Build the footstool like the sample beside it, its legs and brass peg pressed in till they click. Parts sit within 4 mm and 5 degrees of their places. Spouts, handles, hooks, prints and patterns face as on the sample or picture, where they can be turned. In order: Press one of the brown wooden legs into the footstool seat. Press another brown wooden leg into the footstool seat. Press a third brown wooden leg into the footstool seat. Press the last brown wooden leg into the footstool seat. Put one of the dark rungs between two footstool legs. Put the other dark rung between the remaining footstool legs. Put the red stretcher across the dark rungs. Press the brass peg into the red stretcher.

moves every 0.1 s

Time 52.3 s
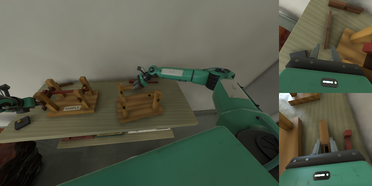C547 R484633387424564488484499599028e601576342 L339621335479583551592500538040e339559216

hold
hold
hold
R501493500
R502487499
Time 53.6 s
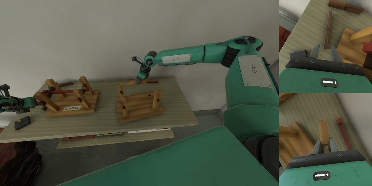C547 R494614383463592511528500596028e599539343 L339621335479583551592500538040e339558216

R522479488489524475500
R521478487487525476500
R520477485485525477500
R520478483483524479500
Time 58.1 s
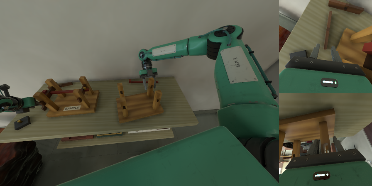C547 R518611362517577438596500526052e582534348 L339621335479583551593500538040e339558216

R498487508 L501510498500500501500
R497479513 L501515497
R496471512 L501518497
R496462506e493483497 L500517499
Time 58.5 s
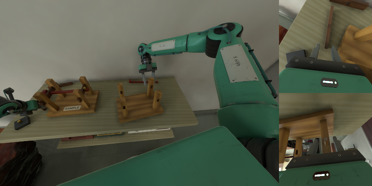C547 R517604366517577438596500526052e579532348 L339627334478583551593501538040e339560216

R498455496 L501513499
R500451486 L501508499
R500450477 L501503499500500500460
R498451473
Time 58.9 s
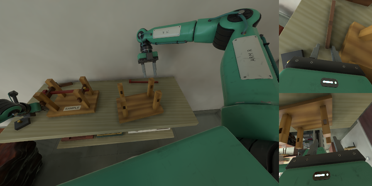C547 R516582362517577439596500526052e582522344 L339632334479583551593500538030e339561217

R492459472e501477490
R482469472
R472481476
R466491481
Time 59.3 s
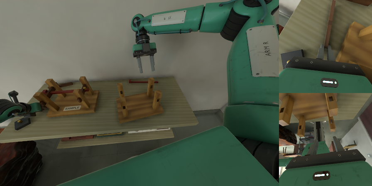C547 R510569352517577439596500527052e580513341 L339632335479583551593500538011e339561217

R469498488
R477500495
R487500499 L501500499
R496499499
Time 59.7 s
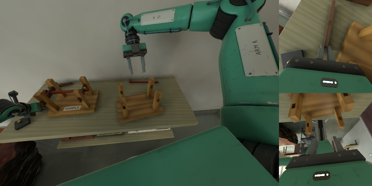C547 R497568348517577439596500527052e572513342 L339632335479583551593500538011e339561217

hold
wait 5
R502500500
hold
hold
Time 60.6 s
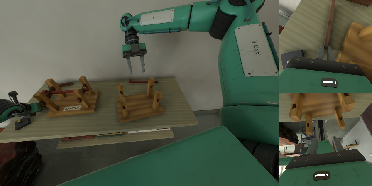C547 R497568348517577439596500527052e572513342 L339632335479583551593500538011e339561217

hold
L501494499
L501487499
L501474500
L502462499500499500500
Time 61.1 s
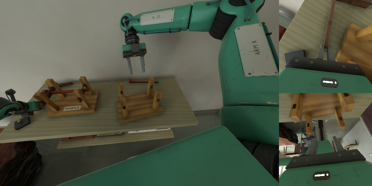C547 R497568348517577438596500527052e572513342 L339627334479583551593500538011e339560216

L502450499500498500500
L501443499500498501500
L501439499500497501500
L501438499500497500500
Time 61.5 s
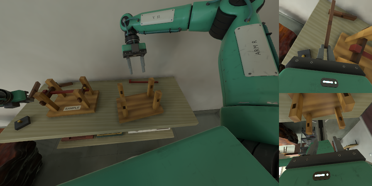C547 R497568348517577438596500527052e572513342 L339608334477583550591501540011e339556214

L503439498500497500500
L507443497500497500500e501486508
Re497499500 L518453495500497500500
L530466493500497500500
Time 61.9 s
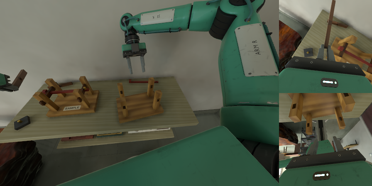C547 R497568348517577438596500527052e572513342 L342581332475583549589500545011e339551215

L544481490500497501500
L554492487500497500500
L560498486500497500500
L561500485500497500500
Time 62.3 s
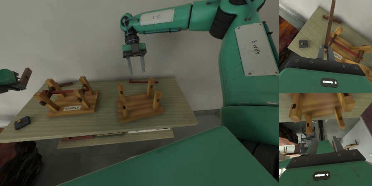C547 R497568348517577438596500527052e572512342 L364576328472583548587501549011e339549219

L562501485500497500500
L562500485500497500500
L562500486500497500500e506487538
L561500486500497499500e510484543
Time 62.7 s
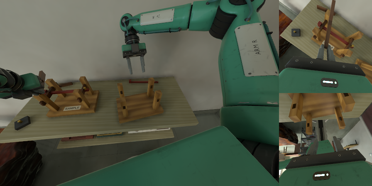C547 R497568348517577438596500527052e572512342 L390577321470583547584500554011e341545232

L557500486499498499500
L550500488499498500500
L537500491
L524500494500499500500
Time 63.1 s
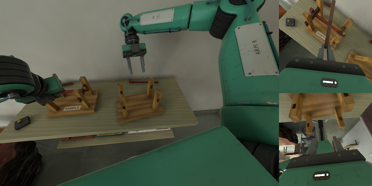C547 R497568348517577438596500527052e571512342 L410577317468583546583501556011e346540249

L511500496
hold
hold
hold
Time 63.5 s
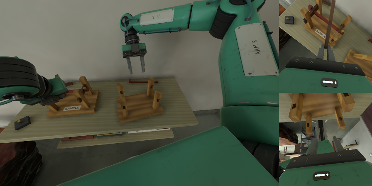C547 R497568348517577439596500527052e572512342 L413577316468583546583500556011e347539252

L501499500
hold
B500501497
B498503488
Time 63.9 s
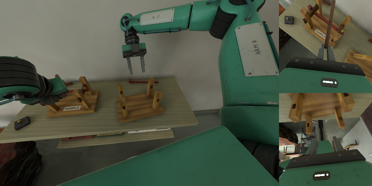C547 R497568348517577438596500527052e572512342 L413577316468583546583500556011e347539252

B496505475
B494508462
B492511450
B491513440
